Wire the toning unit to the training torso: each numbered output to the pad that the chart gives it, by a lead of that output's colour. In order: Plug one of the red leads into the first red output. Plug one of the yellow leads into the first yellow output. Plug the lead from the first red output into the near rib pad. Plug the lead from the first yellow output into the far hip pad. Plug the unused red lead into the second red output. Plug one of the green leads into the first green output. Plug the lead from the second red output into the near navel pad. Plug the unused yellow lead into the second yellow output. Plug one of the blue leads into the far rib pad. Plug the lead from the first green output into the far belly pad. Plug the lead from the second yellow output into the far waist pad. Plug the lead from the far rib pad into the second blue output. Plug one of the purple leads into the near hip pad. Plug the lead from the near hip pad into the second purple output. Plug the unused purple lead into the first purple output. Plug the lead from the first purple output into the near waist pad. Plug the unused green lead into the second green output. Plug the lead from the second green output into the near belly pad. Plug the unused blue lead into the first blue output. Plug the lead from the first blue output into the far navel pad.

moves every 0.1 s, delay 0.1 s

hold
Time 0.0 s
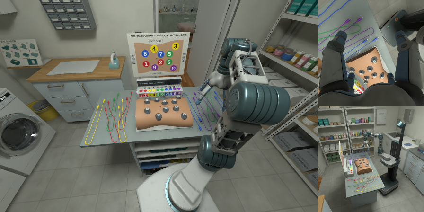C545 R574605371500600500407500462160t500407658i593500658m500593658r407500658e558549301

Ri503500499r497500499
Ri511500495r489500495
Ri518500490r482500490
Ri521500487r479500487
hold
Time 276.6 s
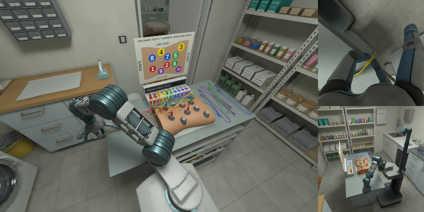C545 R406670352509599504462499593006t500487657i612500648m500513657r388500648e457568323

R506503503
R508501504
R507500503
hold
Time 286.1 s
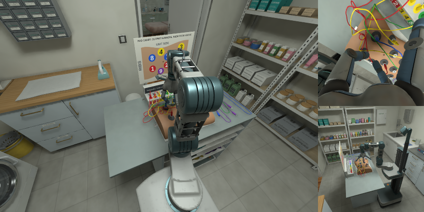C545 R518619378500600500594500534020t500480658i624500638m500519658r376500638e527549305

hold
hold
R500500500
B499500502
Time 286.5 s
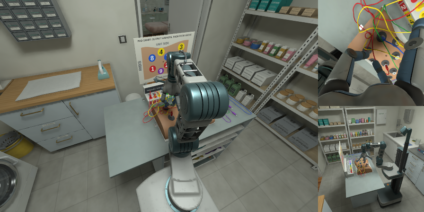C545 R517619376500600500593500537020t500480658i624500638m500519658r376500638e527549304

B496500508
B492500520
R499500499 B486500532
B481499543
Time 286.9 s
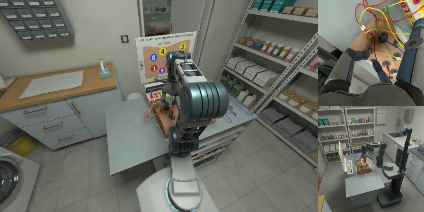C545 R518619376500600500593501537020t500480658i624500638m500519658r376500638e526549303

B477499552
B474499559
R499500500 B471498565
R499499499500499500500 B469498571
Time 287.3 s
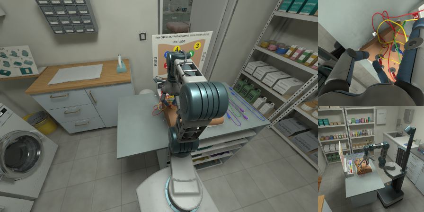C545 R517619376500600500593501537020t500480658i624500638m500519658r376500638e526549303

B467498574
R501500500 B466498574
B466497576
B467498574
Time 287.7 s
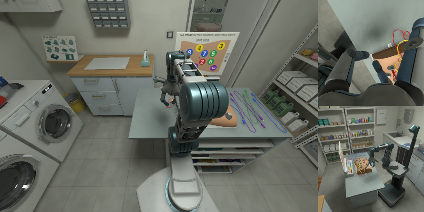C545 R517619376500600499592501538020t500480658i624500638m500519658r376500638e526549303

B468498569
B471498564
B474498559
B478499549
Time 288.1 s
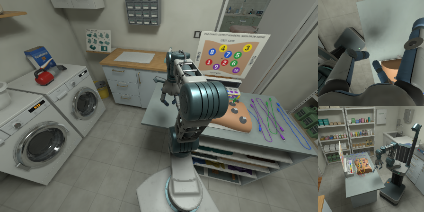C545 R517619376500600500592500538020t500480658i624500638m500519658r376500638e526549303

B482499539
R501500501 B486499530
B491499520
R501500501500501500500 B496499508
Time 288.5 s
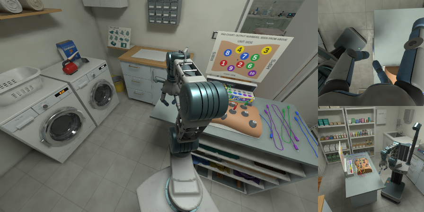C545 R517619376500600500592500538020t500480658i624500638m500519658r376500638e527549304

B493499502
B482499500
B469499499
B457500497
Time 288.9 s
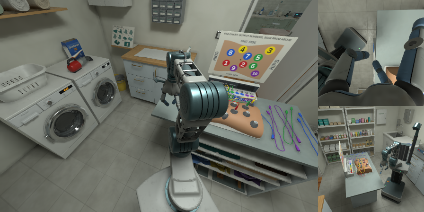C545 R517619376500600499593500537020t500480658i624500638m500519658r376500638e528549302

B448500496
B442500497
B440500498
B441500498
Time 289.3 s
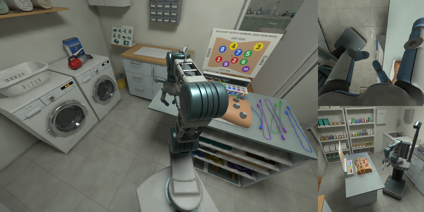C545 R517619376500600500593500537020t500480658i624500638m500519658r376500638e528549302

B445500498
B453500498
B464500498
B476500498
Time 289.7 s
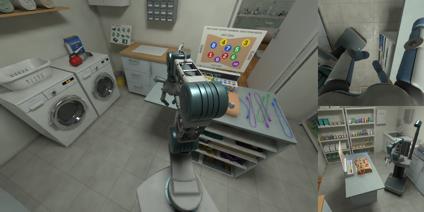C545 R517619376500600500593500537020t500480658i624500638m500519658r376500638e527549304

B489500498
B497500494
B498500487
B495500476
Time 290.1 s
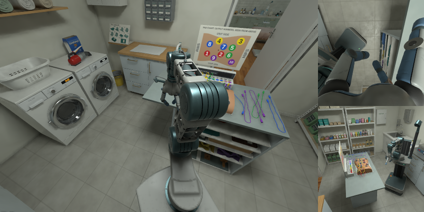C545 R517619376500600500593500537020t500480658i624500638m500519658r376500638e527549304

R502499498 B492500464
B490501452
B488501443
R501500500 B486501436
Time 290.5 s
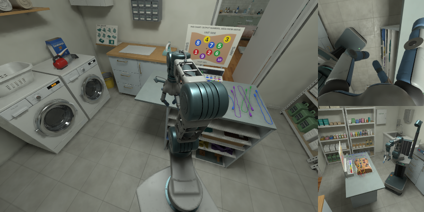C545 R518619376500600500593500537020t500480658i624500638m500519658r376500638e528549304

R501500500 B485501430
B484501424
B483502422
B483502421
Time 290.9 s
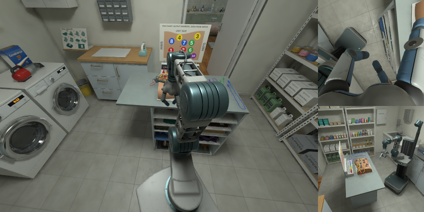C545 R518619376500600500593500537020t500480658i624500638m500519658r376500638e529549304

B484502423
B484502427
B485501432
B486501438
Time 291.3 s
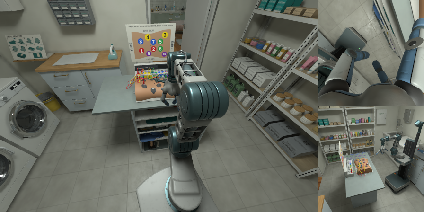C545 R518619376500600500593501537020t500480658i624500638m500519658r376500638e528549304

B488501445
B490501454
B492501465
R499500500 B495501476
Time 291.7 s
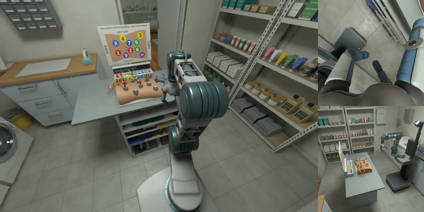C545 R518619376500600500593501537020t500480658i624500638m500519658r376500638e527549304

B497501487
R498500500
hold
hold
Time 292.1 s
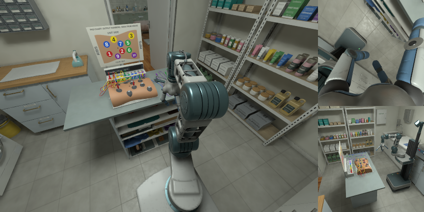C545 R517619376500600500593501537020t500480658i624500638m500519658r376500638e527549304

hold
hold
B500500500
B504500500
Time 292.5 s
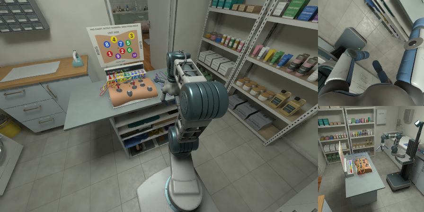C545 R517619376500600500593500537020t500480658i624500638m500519658r376500638e527549304

B512500500
B522500499
B531500498
B540500497
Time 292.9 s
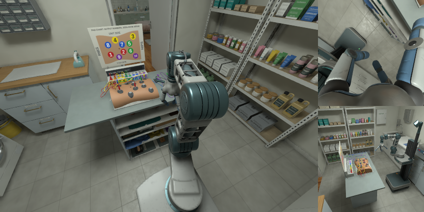C545 R517619376500600500593500537020t500480658i624500638m500519658r376500638e527549305

B547500496
B553499497
B558499498
B563500500
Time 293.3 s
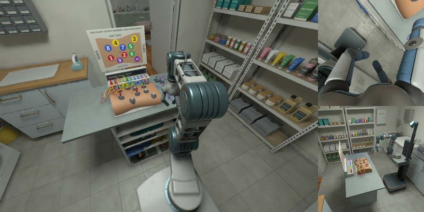C545 R517619376500600500593500537020t500480658i624500638m500519658r376500638e527549305

B566500501
B567500500
B567499499
B567499500
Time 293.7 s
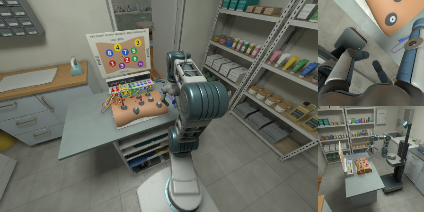C545 R517619376500600500593500537020t500480658i624500638m500519658r376500638e527549304

B564500501
B560500502
B555500501
B549500500
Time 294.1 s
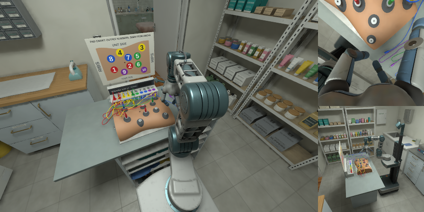C545 R517619376500600500593500537020t500480658i624500638m500519658r376500638e527549304

B542500500
B534500500
B525500500
B516500500
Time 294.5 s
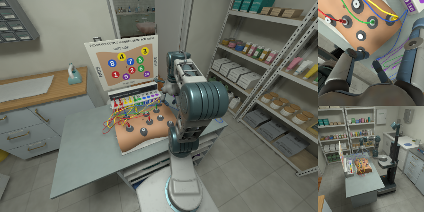C545 R517619375500600499593500537020t500480658i624500638m500519658r376500638e527549304

hold
hold
hold
hold
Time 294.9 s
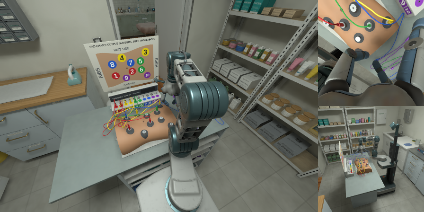C545 R517619376500600500593500537020t500480658i624500638m500519658r376500638e527549305

hold
hold
R504501500500490500500
R508503500500479500500
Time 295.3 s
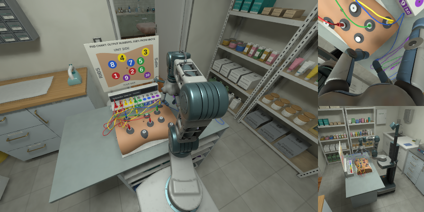C545 R518619376500600500591500542020t500480658i624500638m500519658r376500638e527549304

R513505500500470500500
R515505500500465500500
R516505500500462500500
R516506501500462500500
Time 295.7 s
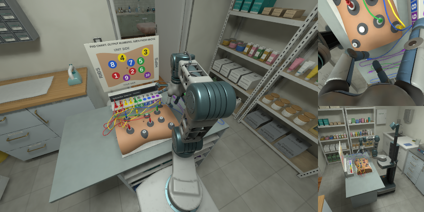C545 R524621376500600500559500581020t500480658i624500638m500519658r376500638e532549304

R516507501500462500500
R516507500500462500500
R516509500500462500500
R516511500500461500500
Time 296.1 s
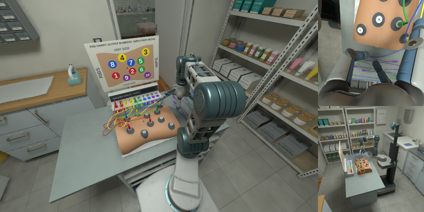C545 R531625376500600500506500600020t500480658i624500638m500519658r376500638e538549305

R516514500500461500500
R516516500500462500500
R515517500500462500500
R515517501501462500500
